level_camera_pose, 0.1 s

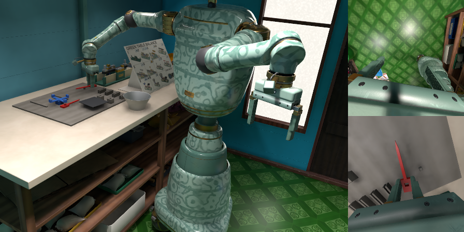R -439 558 1687, 0 100 -1, -71 0 71, 24. L 284 334 750, 0 100 0, -67 0 74, 110. Base. Camera 603, 3 39 92, 100 -7 0
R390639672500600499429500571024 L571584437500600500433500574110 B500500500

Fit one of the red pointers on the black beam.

R394631681500600500427500569000 L571583438
